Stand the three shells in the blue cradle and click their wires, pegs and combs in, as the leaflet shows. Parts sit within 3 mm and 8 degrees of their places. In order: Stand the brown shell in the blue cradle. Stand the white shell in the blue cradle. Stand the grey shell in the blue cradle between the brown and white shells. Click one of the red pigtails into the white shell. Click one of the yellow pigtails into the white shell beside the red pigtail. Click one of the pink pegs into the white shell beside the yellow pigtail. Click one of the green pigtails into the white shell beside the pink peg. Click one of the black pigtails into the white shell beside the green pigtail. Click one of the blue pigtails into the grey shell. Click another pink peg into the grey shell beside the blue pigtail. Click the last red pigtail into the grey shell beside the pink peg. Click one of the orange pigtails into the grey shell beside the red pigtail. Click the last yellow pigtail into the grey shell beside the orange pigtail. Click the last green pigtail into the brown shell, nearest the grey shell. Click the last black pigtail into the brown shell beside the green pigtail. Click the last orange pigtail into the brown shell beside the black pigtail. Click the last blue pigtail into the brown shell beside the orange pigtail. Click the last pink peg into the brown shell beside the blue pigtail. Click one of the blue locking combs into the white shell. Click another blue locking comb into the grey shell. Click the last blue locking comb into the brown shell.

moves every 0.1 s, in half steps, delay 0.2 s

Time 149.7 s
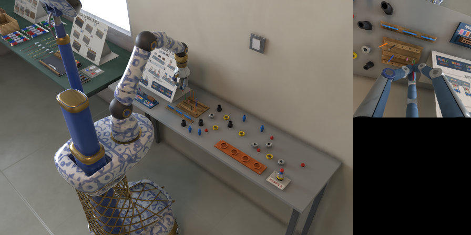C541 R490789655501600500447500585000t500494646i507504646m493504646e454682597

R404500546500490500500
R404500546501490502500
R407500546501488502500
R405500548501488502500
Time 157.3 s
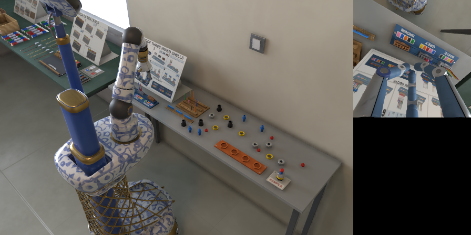C541 R444793674500600501436499576013t500486646i512507647m487507646e441682607

R592500442497516500500
R597500448500514500500
R601500460500514500500
R606500474497514500500
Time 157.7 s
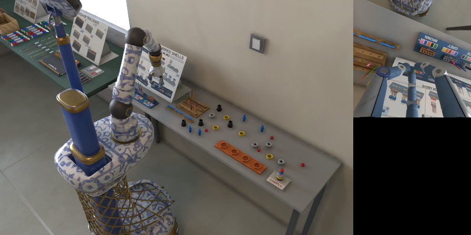C541 R464793662500600501445499583013t500486646i512507647m487507646e446680599

R611500490497512500500
R609500504500508500500
R609500514502508499500
R607502521500508497500
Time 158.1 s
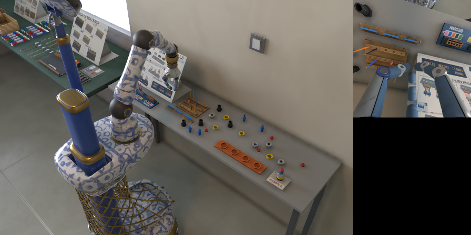C541 R487793659499600500452499588013t500486646i512507647m487507646e456684600

R598508523499508498500
R587514521499508498500
R555524513502504499500
R522530506
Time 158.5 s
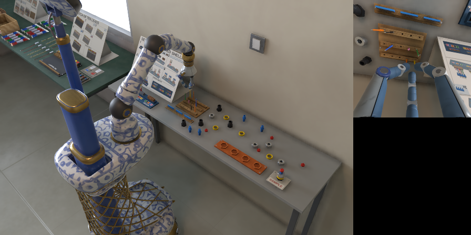C541 R509794663499600499457500591013t500486646i512507647m487507646e467694605

R504520502
hold
hold
hold
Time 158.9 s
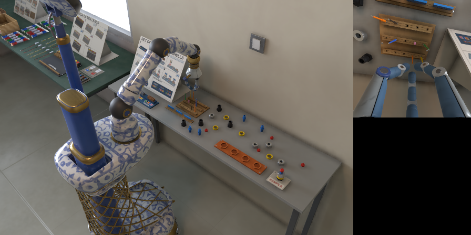C541 R512799664500600500458500591013t500486646i512507647m487507646e470697606

hold
R497514500
R496530498
R499546498
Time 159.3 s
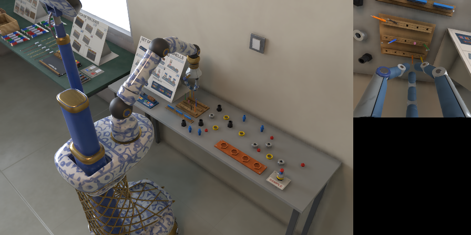C541 R512800664500600500458500591013t500486646i512507647m487507646e470698606

R500554500
R501548502
R500534500
R500518500
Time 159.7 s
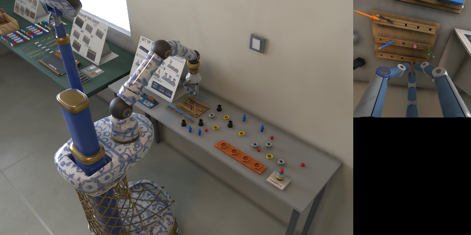C541 R511809664500600500458500591013t500486646i512507647m487507646e472701608

R500506500
hold
Rt500502500i497499500m502499500
Rt500504500i495498500m504498500
Rt500504500i495497500
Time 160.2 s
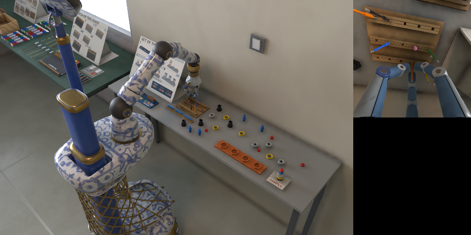C541 R511812664500600500458500591012t500486646i512507647m487507646e473703609

Rt500504500i495497500m504498500
Rt500504500i495497500m504498500
Rt500504500m504498500
Rt500501500i498499499m501500500
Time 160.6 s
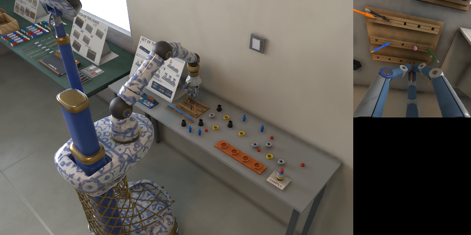C541 R511812664500600500458500591002t500491647i507504647m492505647e473703609

Rt500503498i494496496m505497497
Rt500506496i490494493m509495494
Rt500509495i488493492m511493492
Ri489494493m510494493
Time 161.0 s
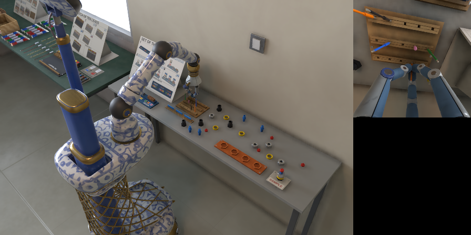C541 R511812664500600500458500591000t500492646i505503647m493504647e473703609

Rt500506497i491495495m508495495
Rt500505497i493496496m506496496
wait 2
R500482500m507496496
R500462500
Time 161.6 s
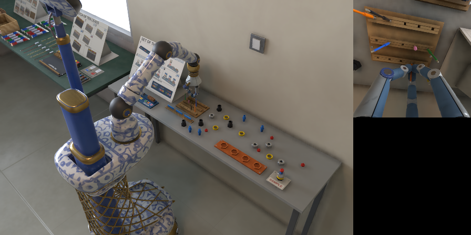C541 R511812664500600500458500591000t500492646i505503646m493504646e473703609

R499438498
R496420498
R483414498
R462420496498496501500t500507497i492495495m509495495
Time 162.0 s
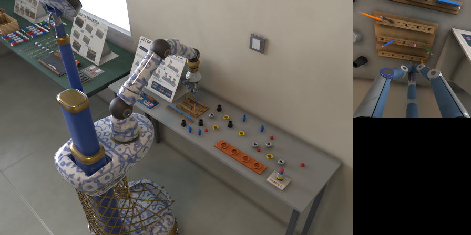C541 R511800664500600501458499591000t500492646i505503646m493504646e469697606

R431446492498492501500t500507496i491495494m510494494
R404476490500490500500t500508496i490494494
R391494493500490500500
R388498498498490501500
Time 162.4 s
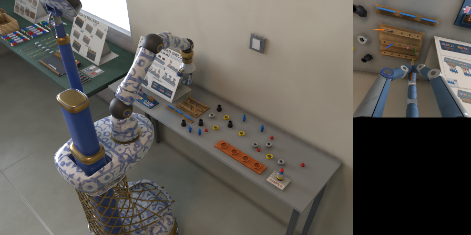C541 R497788663500600501453499589000t500492646i505503646m493504646e460687601

R390500509498488501500i491495494m510493494
R393500519498486501500
R395500530498484501500
R394500539498484501500
